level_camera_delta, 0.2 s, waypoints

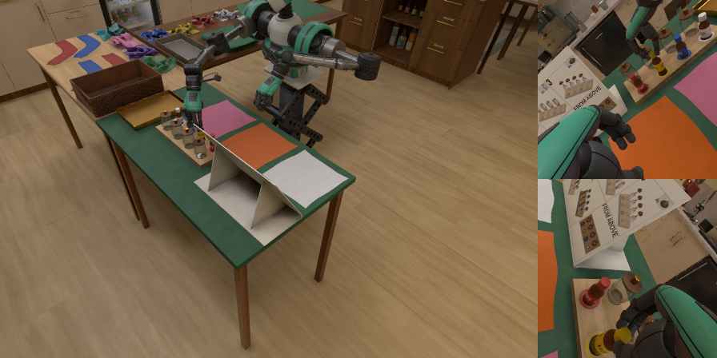R -286 859 1243, 0 100 0, 1 0 -100, 12, tips 15 30 125, 24 57 125, 6 56 125, -10 43 56, -22 42 51. L -3 800 1294, 1 100 0, 76 -1 64, 30, tips 15 -24 125, 24 -70 125, 6 -69 125, -10 -41 66, -21 -39 59. Base. Camera 1792, 1 69 72, 100 -2 0

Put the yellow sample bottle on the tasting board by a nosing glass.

R500504500500500500488t501514496i499493498m500491496r500500500l501499501 L500500500500500500499t500501500r500500500l500500499
